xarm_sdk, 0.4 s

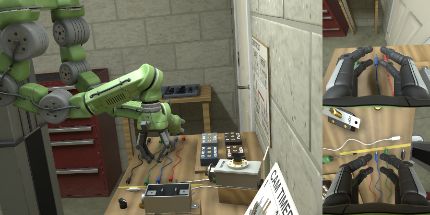R 445 -201 92, -1 -9 -100, -99 11 0, 17, tips 18 -17 146, 18 16 147, -18 16 147, -18 -16 147. L 466 181 56, 7 86 -51, 100 -9 0, 16, tips 18 17 146, 18 -16 146, -18 -16 146, -18 16 146. Base. Camera 649 -1298 544, -15 96 -25, 99 12 -10
right.set_servo_cartesian([444.6, -200.5, 91.6, -179.8, -4.9, -96.3])
right.set_gripper_position(112)
right.move_thumb(18.4, -16.6, 146.2)
right.move_index(18.4, 16.1, 146.5)
right.move_middle(-18.4, 16.1, 146.5)
right.move_ring(-18.4, -15.6, 146.5)
left.set_servo_cartesian([466.3, 181.0, 56.1, -179.6, -59.1, 84.7])
left.set_gripper_position(111)
left.move_thumb(18.4, 16.7, 146.5)
left.move_index(18.4, -15.7, 146.5)
left.move_middle(-18.4, -15.8, 146.5)
left.move_ring(-18.4, 15.7, 146.5)
base.move(0.0, 0.0, 0.0)

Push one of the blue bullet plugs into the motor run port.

right.set_servo_cartesian([444.7, -200.8, 91.4, -179.9, -4.9, -96.3])
right.set_gripper_position(114)
right.move_thumb(18.4, -17.3, 146.6)
right.move_index(18.4, 15.7, 146.6)
right.move_middle(-18.4, 15.7, 146.6)
right.move_ring(-18.4, -15.5, 146.5)
left.set_servo_cartesian([465.3, 175.1, 43.9, -180.3, -70.1, 85.5])
left.set_gripper_position(113)
left.move_thumb(18.4, 17.3, 146.6)
left.move_index(18.4, -15.9, 146.6)
left.move_middle(-18.4, -15.9, 146.6)
left.move_ring(-18.4, 15.9, 146.6)
